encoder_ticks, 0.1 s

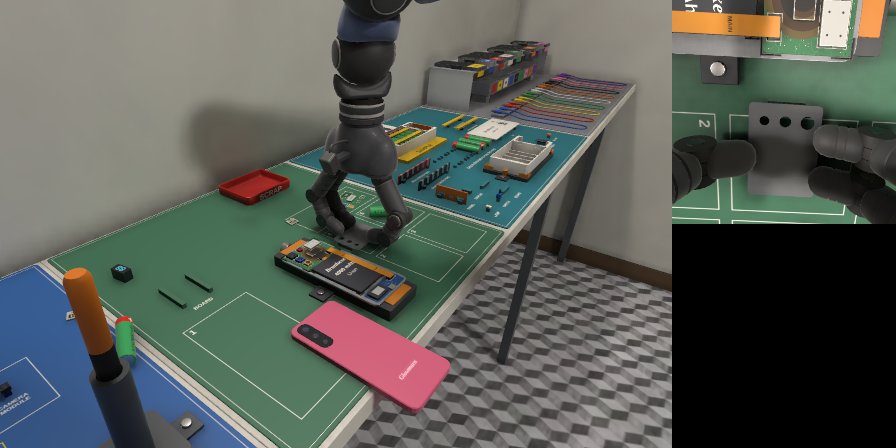R joints 124 20 -121 103 -66 27 144, 753 -49 7, 0 0 -100, 90 44 0, 35, tips 0 -30 159, 15 28 160, -15 28 160. Torso joints 462. Base. Camera 246 230 349, 79 -38 -49, -43 -90 1
3459,2278,671,3221,1301,2351,3683,35,0,-30,159,15,28,160,-15,28,160,462,0,0,2048

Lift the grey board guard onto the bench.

3457,2278,670,3221,1301,2350,3684,41,0,-34,159,15,32,160,-15,32,160,462,0,0,2048
